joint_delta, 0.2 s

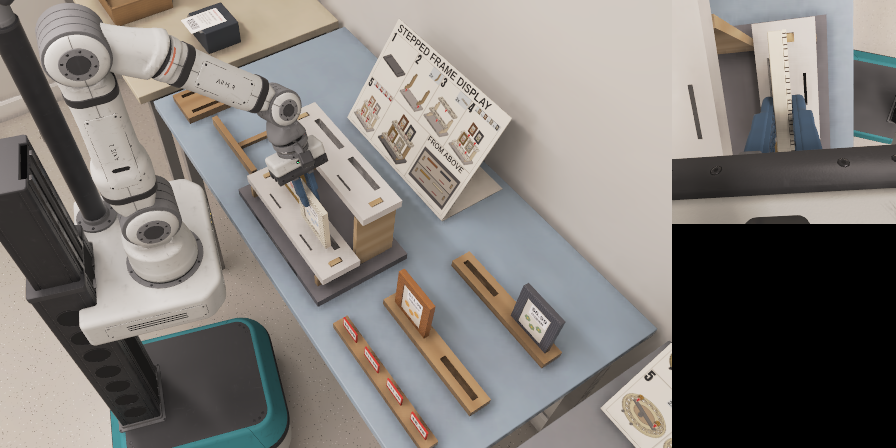R joints -6 -7 139 -25 42 98, 382 -33 211, 17 -27 -95, -96 -28 -9, 14. Torso joints 510. Base. Camera 205 -872 1252, 16 58 -80, 96 -27 0

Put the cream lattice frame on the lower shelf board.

R494531482493490515487
